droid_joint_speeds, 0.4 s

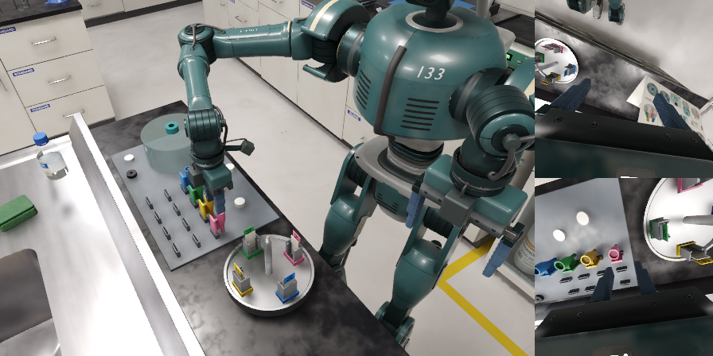R joints 84 52 -92 111 -96 85 -111, 428 -214 134, 1 0 -100, 18 98 1, 37. L joints -22 126 40 125 125 -82 52, 334 249 325, 0 0 -100, 0 100 0, 110. Torso joints 466. Base. Camera 771 355 797, -49 -55 -67, -73 68 -3

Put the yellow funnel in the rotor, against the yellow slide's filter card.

[-0.07, 0.52, -0.12, 0.14, -0.06, -0.18, -0.34, 0.66, -0.01, 0.00, 0.00, 0.00, -0.01, 0.01, 0.00, 0.00, 0.002, 0.000, 0.000, 0.000]
